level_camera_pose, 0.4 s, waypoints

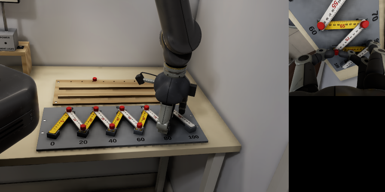R 114 496 694, 2 100 5, 29 -6 96, 9, tips 0 -19 157, 30 97 175, 0 14 159, -30 96 176. Camera 520, 5 50 86, 100 -10 0
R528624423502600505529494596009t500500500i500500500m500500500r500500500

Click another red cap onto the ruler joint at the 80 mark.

R528625424502600505529495596000t500505498i500498500m500492496r500499501
